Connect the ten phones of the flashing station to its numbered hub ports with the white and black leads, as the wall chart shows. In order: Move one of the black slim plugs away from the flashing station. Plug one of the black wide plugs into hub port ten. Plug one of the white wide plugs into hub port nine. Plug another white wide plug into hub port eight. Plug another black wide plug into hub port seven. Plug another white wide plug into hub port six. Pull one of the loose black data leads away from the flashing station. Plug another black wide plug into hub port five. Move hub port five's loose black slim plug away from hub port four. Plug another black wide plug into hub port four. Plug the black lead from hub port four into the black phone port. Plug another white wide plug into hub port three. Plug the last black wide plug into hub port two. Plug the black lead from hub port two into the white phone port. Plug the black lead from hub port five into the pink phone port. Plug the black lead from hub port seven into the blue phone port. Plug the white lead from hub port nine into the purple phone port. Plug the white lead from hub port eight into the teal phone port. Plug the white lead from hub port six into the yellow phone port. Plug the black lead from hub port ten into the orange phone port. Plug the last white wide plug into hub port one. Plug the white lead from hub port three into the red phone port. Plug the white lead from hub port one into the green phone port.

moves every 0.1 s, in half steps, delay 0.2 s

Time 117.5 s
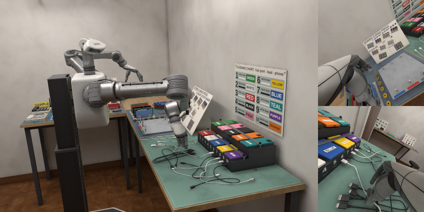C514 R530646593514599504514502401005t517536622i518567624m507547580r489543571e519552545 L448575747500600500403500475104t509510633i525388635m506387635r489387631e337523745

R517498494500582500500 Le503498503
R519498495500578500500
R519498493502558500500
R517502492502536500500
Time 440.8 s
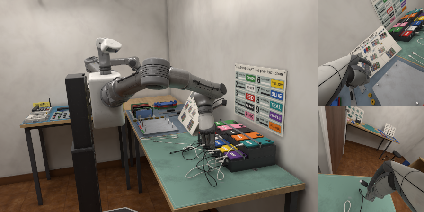C514 R555615517516599503475507403000t519544623i519558624m507548571r489545564e497529487 L479587737500600500400500498000t527414602i531381631m506457570r490459563e370538757

R497498513500496500500
R495498532500490500500
R495500559500480500500
R496502581500474502500
R495502592500470502500
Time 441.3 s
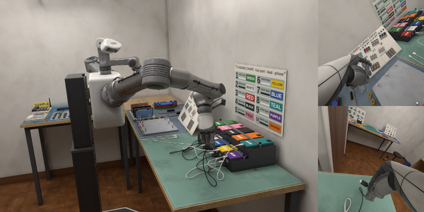C514 R555615520516599504478507403000t519544623i519558624m507548571r489545564e498529488 L479587737500600500400500498000t527414602i531381631m506457570r490459563e370538757

R495502592500470500500
R499502591502472500500m500500501e551490550
R507506589500474500500
R523512581498478499500
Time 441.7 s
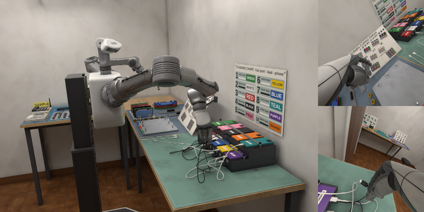C514 R554616536514599506497507400000t519544623i519558624m507548571r489545564e508528496 L479587737500600500400500498000t527414602i531381631m506457570r490459563e370538757

R538518573498486499500
R550522564498492499500
R554524555498494499500t501506498i501495498
R556526546497496497500t501507497i501494497m500500499r500500499
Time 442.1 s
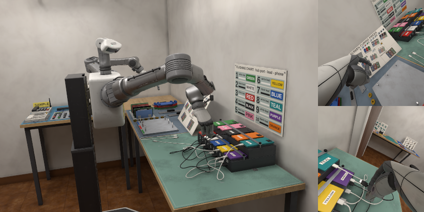C514 R559619557513599507515505401000t519544623i519558624m507547572r489545564e521528510 L479587737500600500400500498000t527414602i531381631m506457570r490459563e370538757

R557526540497498497500t501508497i501493497m500501498r500501498
R556524530498498499500t501509496i501492496m500501497
R554522520t501509496r500501498e524516542
R544516510t501510496i502491496
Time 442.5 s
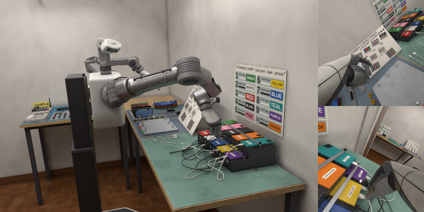C514 R571624568514599504518502402000t519545623i519558624m507548571r489546563e531533523 L479587737500600500400500498000t527414602i531381631m506457570r490459563e369538757

R532510505t501510496m500500499
R516504500t501510496
Rt501509496i501492496
Rt501506497i500494497
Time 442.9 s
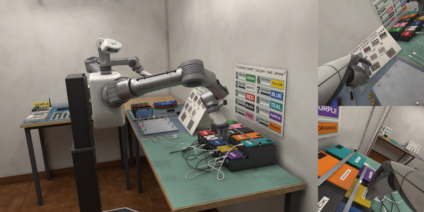C514 R581629572513599503519501402000t519545623i520558624m507548568r489546561e535536530 L479588738500600500400500498000t527414602i531381631m506457570r490459563e369538757

Ri500495498m500500502r500499501
R500498498500500498500m500499503r500499502
hold
Rm500500502r500499502
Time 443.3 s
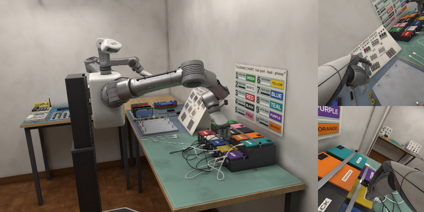C514 R582629572514599504519501402000t519544623i519558624m507548568r489546561e535536530 L479587737500600500400500498000t527414602i531381631m506457570r490459563e369538757

hold
R500500498502500501500
R501500498505498511500
R505498497508498519500
R509498496509498522500
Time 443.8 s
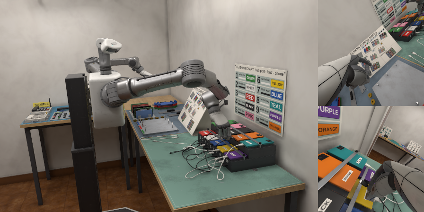C514 R582629572514599504519501402000t519544623i519558624m507548571r489545563e535536530 L479587738500600500400500498000t527414602i531381631m506457570r490459563e369538757

R509500496509496522500i501495497m500500501
R508500498508498515500t501507497i501494497
R506498499t501506497i501495497m500500499r500501499
R504498499i501495498m499500500r500501500
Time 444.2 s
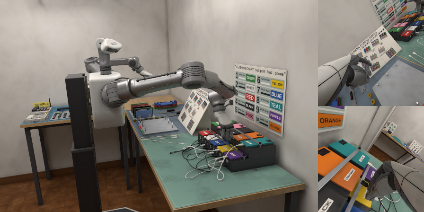C514 R583629572500600509520509402000t519544623i519558624m507548571r489545564e535538529 L479587737500600500400500498000t527414602i531381631m506457570r490459563e369538757

R506498501
R508498500m500500501r500500501
R511498502t501507497i501494497
Rt501508496i501493496m500500499r500500499
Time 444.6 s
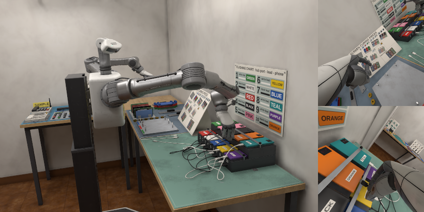C514 R585629572496599512519512403000t519544623i519558624m507548571r489546563e536539529 L479587737500600500400500498000t527414602i531381631m506457570r490459563e369538757

Rt501509496i502491495m500501497r500501498
R502500500t501509497r500501497
Rt501509496i502491496
Rt501510496m500500499
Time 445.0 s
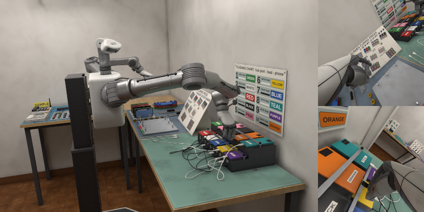C514 R586629573496599512519512403000t519545623i519557624m507548570r489546563e536539530 L479587737500600500400500498000t527414602i531381631m506457570r490459563e370538757

Rt501510496
Rt501510496i501491495m500500499
Rt501510496
R504498499t501510496
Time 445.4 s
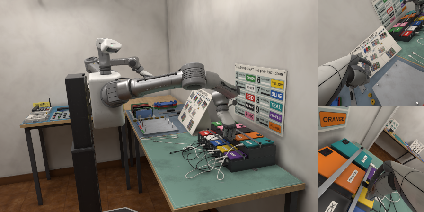C514 R586629573496599512519512403000t519545623i520557625m507549568r489546561e536539530 L479587737500600500400500498000t527414602i531381631m506457570r490459563e370538757

R508498500t501510495
R513498503t501510495
R517496502t501510495
R517496502500500498500t501511495
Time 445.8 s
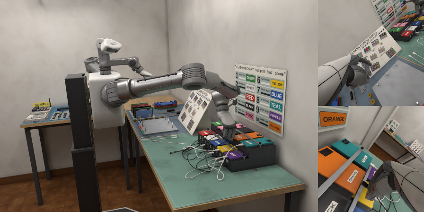C514 R586629573495599512519512403000t519545623i520557624m507549568r489546561e536539530 L479587737500600500400500498000t527414602i531381631m506457570r490459563e370538757

R516496500t502511495r500500499
Rt502511495
R510496500t502511495
R505496497t502511495
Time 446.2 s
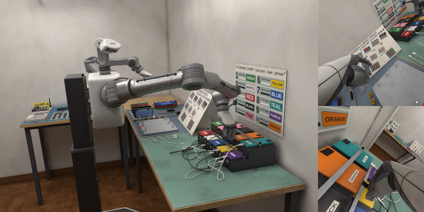C514 R586629573495599511520512403000t519545623i520556624m507549568r489546561e537540531 L478587737500600500400500498000t527414602i531381631m506457570r490459563e370538757

R501496496t502511495
R497496497t502511495
R497496497t501511495
Rt501511496
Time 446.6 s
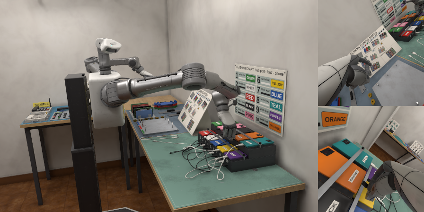C514 R586629573495599511520512403000t519545623i520556624m507549568r489546560e536539531 L479588738500600500400500498000t527414602i531381631m506457570r490459563e370538757

Rt501508497i501494497r500500501
Rt501505498i501495498m500499503r500499503
Ri501495498m500499504r500499504
Rt501504498i501496498m500499505r500498504
